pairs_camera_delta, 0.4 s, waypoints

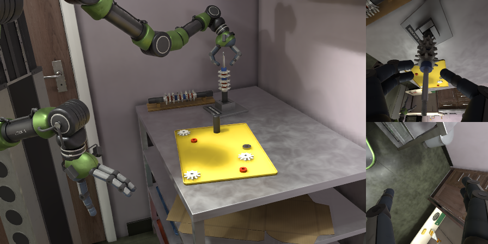R -187 199 924, 60 79 14, 74 -48 -48, 126, tips 0 -75 146, 12 74 147, -12 74 147. L 187 -254 1637, -3 100 4, 96 4 -29, 45, tips 0 32 130, 12 -30 131, -12 -30 132. Base. Camera 1435, -7 -92 -39

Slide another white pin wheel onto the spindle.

R: position x=+0 y=+0 z=+0 rotation rx=-0.4 ry=-0.4 rz=+0.3 index index_x=+0 index_y=+0 index_z=+0 middle middle_x=+0 middle_y=+0 middle_z=+0 | L: position x=+9 y=-23 z=+15 grip=+5 thumb thumb_x=+0 thumb_y=+3 thumb_z=+1 index index_x=+0 index_y=-3 index_z=+1 middle middle_x=+0 middle_y=-3 middle_z=+1 | base forward=+0 left=+0 turn_left=+0.0
